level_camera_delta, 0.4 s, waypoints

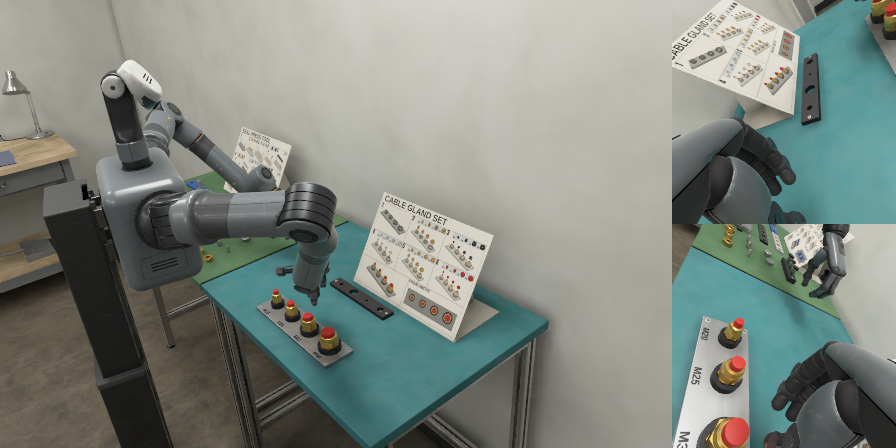R -137 836 1230, 0 100 0, -11 0 99, 20, tips 16 29 124, 25 66 125, 6 66 125, -13 40 66. L -222 845 1605, 0 100 0, -91 0 42, 25, tips 17 -26 124, 25 -68 125, 6 -68 124, -13 -40 66. Base. Camera 959, -4 45 89, 100 9 0

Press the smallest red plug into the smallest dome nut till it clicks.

R611501389499525500499t500500500i500500500m500500500r500500500 L500500500500500500501t500500500i500500500m500500500r500500500 B500500500
